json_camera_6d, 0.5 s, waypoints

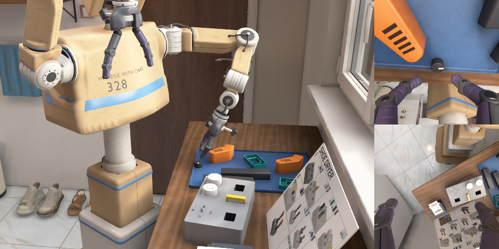R -145 -144 1058, 1 93 38, 64 -29 71, 126, tips 0 -74 146, 0 74 147. L 59 105 1648, -41 85 33, 1 37 -93, 48, tips 0 32 146, 0 -32 146. Base. Camera 1626, -1 -93 -38
{"right": {"position": [-0.145, -0.144, 1.058], "rotation": [-0.768, -0.235, 0.596, 0.641, -0.294, 0.709], "gripper": 0.126, "thumb": [0.000, -0.074, 0.146], "index": [0.000, 0.074, 0.147]}, "left": {"position": [0.059, 0.105, 1.648], "rotation": [0.910, 0.380, 0.165, 0.013, 0.372, -0.928], "gripper": 0.048, "thumb": [0.000, 0.032, 0.146], "index": [0.000, -0.032, 0.146]}, "base": [0.000, 0.000, 0.000]}

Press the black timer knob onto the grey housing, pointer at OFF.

{"right": {"position": [-0.145, -0.144, 1.058], "rotation": [-0.768, -0.234, 0.597, 0.641, -0.295, 0.709], "gripper": 0.126, "thumb": [0.000, -0.074, 0.146], "index": [0.000, 0.074, 0.147]}, "left": {"position": [0.050, 0.141, 1.660], "rotation": [0.908, 0.401, 0.124, -0.038, 0.374, -0.927], "gripper": 0.048, "thumb": [0.000, 0.032, 0.146], "index": [0.000, -0.032, 0.147]}, "base": [0.000, 0.000, 0.000]}
